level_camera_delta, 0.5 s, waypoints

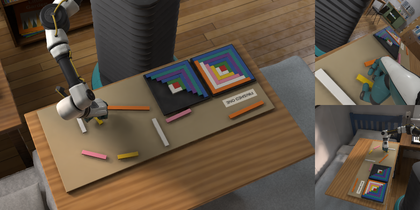R -176 1532 850, 0 100 0, 78 0 63, 13, tips 18 28 107, 17 66 108, 7 44 74, -10 40 66, -22 39 59. Base. Camera 1563, 4 86 51, 100 -4 0

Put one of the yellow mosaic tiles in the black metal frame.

R502515501500500500501t500500500i500500500m500500500r500500500l500500500 B500500500
